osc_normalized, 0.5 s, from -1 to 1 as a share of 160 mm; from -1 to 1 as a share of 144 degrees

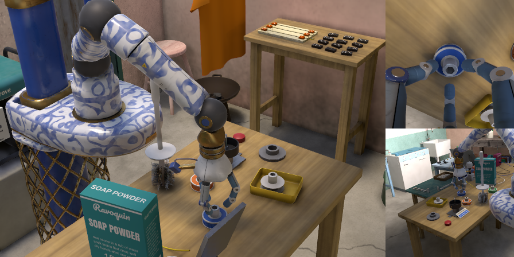R 543 -114 888, 0 1 -100, -13 99 1, 42, tips 0 -28 147, 25 14 147, -26 15 147. Base. Camera 1116 -973 1715, -51 70 -51, 82 57 -5

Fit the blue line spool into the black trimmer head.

[0.000, 0.001, -0.087, 0.000, 0.000, 0.000, 0.72, 0.000, 0.059, 0.000, -0.045, -0.026, 0.000, 0.045, -0.026, 0.000, 0.000, 0.000, 0.000]
